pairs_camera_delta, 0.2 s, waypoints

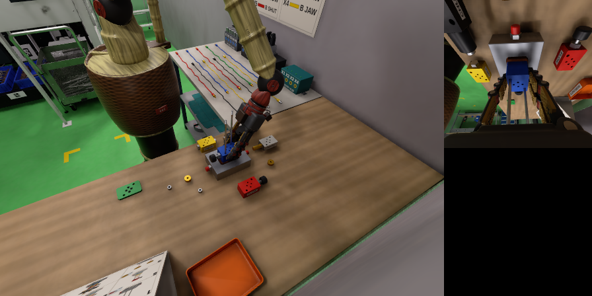R 31 5 755, -44 75 49, 46 66 -60, 45. Base. Camera 650, 0 -67 -74

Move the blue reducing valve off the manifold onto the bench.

position x=+1 y=-9 z=-10 rotation rx=-0.1 ry=+0.0 rz=+0.0 grip=-11 | base forward=+0 left=+0 turn_left=+0.0
